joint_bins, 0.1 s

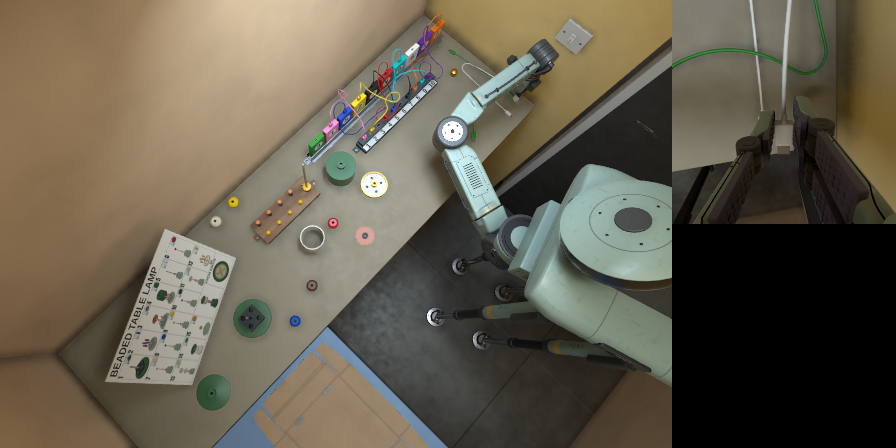R joints 29 95 81 86 -93 -93 86, 388 -564 80, -4 -10 -99, -38 -92 11, 16. Torso joints 610. Base. Camera 563 445 1440, 10 -21 -97, -87 -49 1

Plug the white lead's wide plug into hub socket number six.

126 137 127 133 133 123 124 0 128 128 128 128
